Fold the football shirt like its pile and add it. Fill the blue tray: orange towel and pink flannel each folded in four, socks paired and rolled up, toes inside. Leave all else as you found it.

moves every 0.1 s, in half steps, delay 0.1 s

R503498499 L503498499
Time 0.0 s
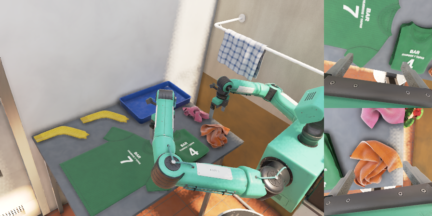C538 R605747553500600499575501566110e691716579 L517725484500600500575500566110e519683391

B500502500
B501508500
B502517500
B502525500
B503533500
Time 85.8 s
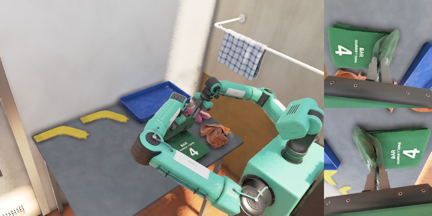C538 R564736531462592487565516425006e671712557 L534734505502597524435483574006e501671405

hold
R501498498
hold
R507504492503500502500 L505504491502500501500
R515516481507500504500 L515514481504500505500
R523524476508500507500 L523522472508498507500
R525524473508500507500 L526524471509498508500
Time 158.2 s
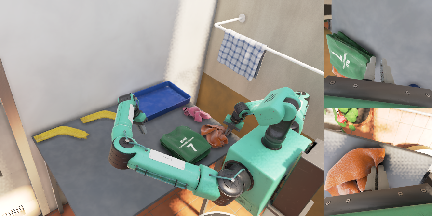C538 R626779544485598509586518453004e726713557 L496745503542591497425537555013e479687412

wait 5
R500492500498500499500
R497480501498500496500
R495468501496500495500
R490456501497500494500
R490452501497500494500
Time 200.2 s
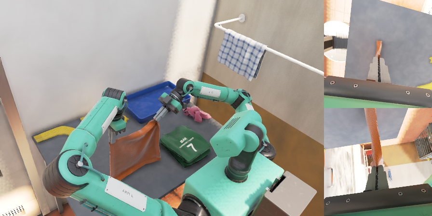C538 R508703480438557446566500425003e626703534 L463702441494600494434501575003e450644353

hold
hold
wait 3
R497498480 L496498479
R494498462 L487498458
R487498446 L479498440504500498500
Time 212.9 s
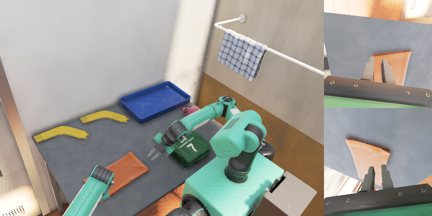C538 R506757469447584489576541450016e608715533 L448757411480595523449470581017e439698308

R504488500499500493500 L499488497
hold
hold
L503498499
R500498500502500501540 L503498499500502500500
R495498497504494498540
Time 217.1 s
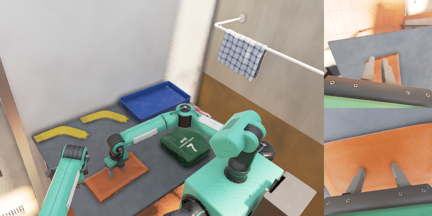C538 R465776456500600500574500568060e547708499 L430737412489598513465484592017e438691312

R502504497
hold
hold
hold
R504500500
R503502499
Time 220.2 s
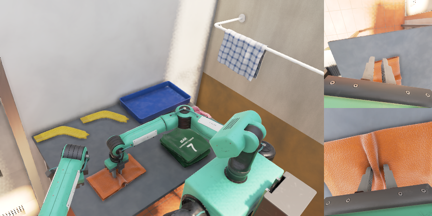C538 R465779455500600500574500567025e546710499 L430737412489598513465484592017e438691312

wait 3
R504504500500500500490
R504504500500500500490
R503504499500498500490
R503504499500498500492
R503504499500500500492
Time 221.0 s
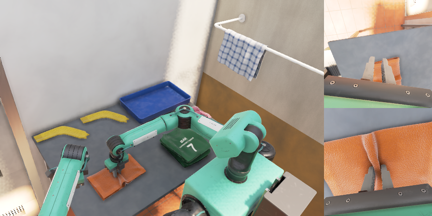C538 R465779455500600500574500568012e547710499 L430737412489598513465484592017e438691312

R504504500500502500494
R504504500500500500494
R503506502500500500495
hold
R504504500
hold
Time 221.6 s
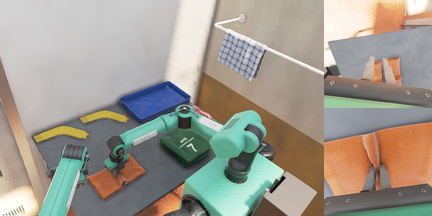C538 R465779455500600500574500567010e547710499 L430737412489598513465484592017e438691312

hold
hold
R503490499
R503480499
R503470499
R503458499
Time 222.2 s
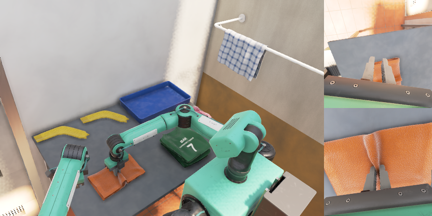C538 R465776455500600500574500567009e547709499 L430737412489598513465484592017e438692312

R503450499
R504450500
R503452499
R503452499
R503452499
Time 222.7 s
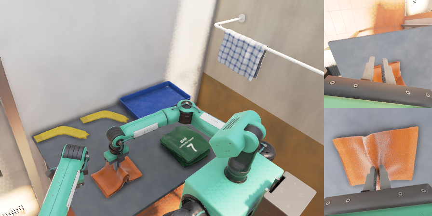C538 R465763455500600500574500567009e547701500 L430737412489598513465484592017e438691312

R504450500
R504448500
R504450500
R503452502
R506454501
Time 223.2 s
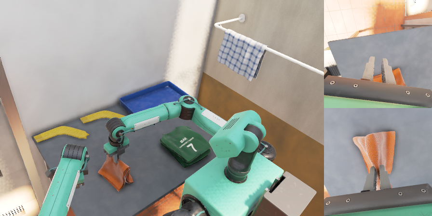C538 R465751455500600500574500567009e548696500 L430737412489598513465484592017e438691312

R506454501500502500500
R507456504500506500500
R506460510500516500500
R506462517500524500500
R506464526500528500500
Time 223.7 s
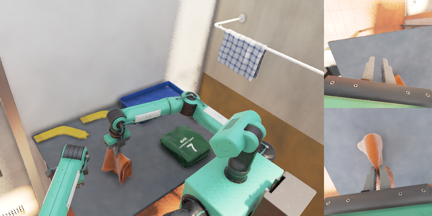C538 R466739457500600500579500561008e549689500 L430737412489598513465484592017e438691312

R505466532500530500500
R506470533500528500500
R507474532500524500500
R506480526500518500500
R503486518500514500500
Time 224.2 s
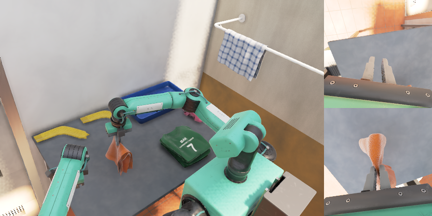C538 R467731466501600500592500539008e552685502 L430737412489598513465484592017e438691312

R503492511
hold
hold
hold
hold
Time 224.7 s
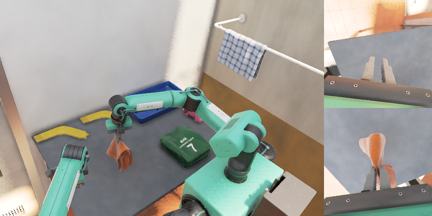C538 R467731468501600500593499536008e553684503 L430737412489598513465484592017e438692312

hold
hold
hold
hold
hold
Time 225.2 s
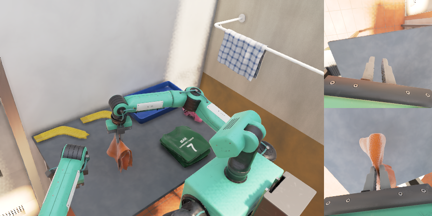C538 R467731468501600500593499536008e553684503 L430737412489598513465484592017e438692312

hold
hold
hold
hold
hold
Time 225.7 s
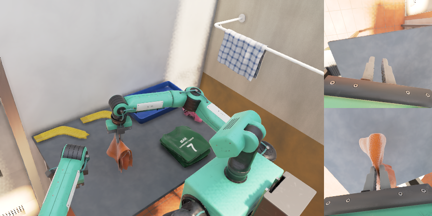C538 R467731468501600500593499536008e553684503 L430737412489598513465484592017e438692312

hold
hold
R506494510502506501500
R508490526502514504500
R514488540503520506500
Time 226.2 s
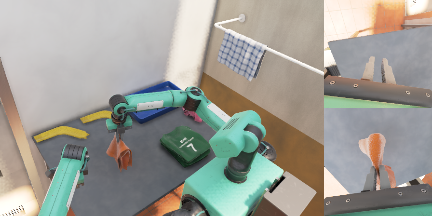C538 R467730469500600501594500533008e553684503 L429737412489598513465484592017e438692312

R518486549503522506500
R518486554503524506500
R516486553503524506500
R516486553505524507500
R518486554505524507500
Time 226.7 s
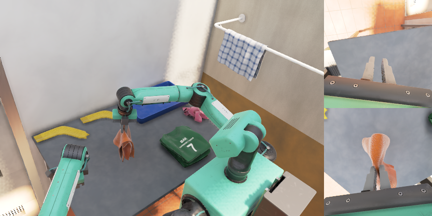C538 R471727483495600504599505513008e561682509 L430737412489598513465484592017e438692312

R518488554503524506500
R518488554503524506500
R518490557505524507500
R518490557505524507500
R518490557502524508500
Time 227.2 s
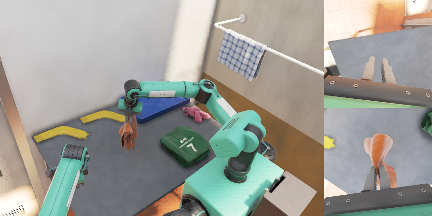C538 R475725499490599510599511491008e570680515 L430737412489598513465484592017e438692312

R518492557502524508500
R518494557505524507500
R518494557505524507500
R518496557502522508500
R521498560502518508500
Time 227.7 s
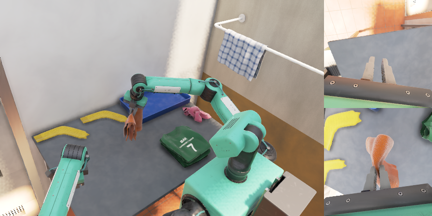C538 R479723514486598516594518470008e578680520 L430737412489598513465484592017e438692312

R521498560502516508500
R519498559502516508500
R519498559502516508500
R520498558502516508500
R521496560502516508500
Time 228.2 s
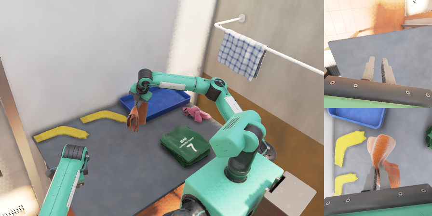C538 R484723533482596520586526455008e587682525 L430737412489598513465484592017e438692311

R523496561502516508500
R523498561501516510500
R521498560503516511500
R522496563504516509500
R522496563502516508500
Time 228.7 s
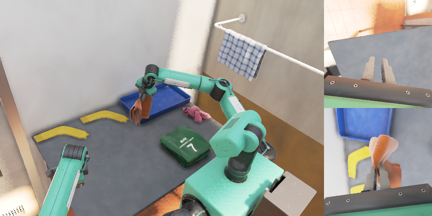C538 R489723548478594525577533445008e593684527 L430737412489598513465484592017e438692311

R522498563502518508500e516502504
R522498563502516508500
R523496564501516510500
R523498564501516510500
R520496558502514508500
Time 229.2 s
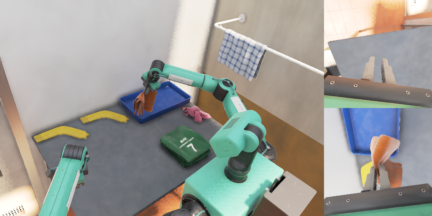C538 R495723567474592530564539434008e599685529 L430737412489598513465484592017e438692311

R520496550503512506500
R515498538503510506500
R512498528502508504500
R508498514
hold
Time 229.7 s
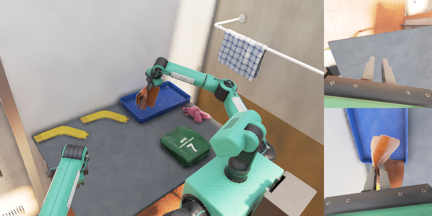C538 R498723577474590534557543430008e600686530 L430737412489598513465484592017e438692311

hold
hold
R503498499499502502500
hold
hold
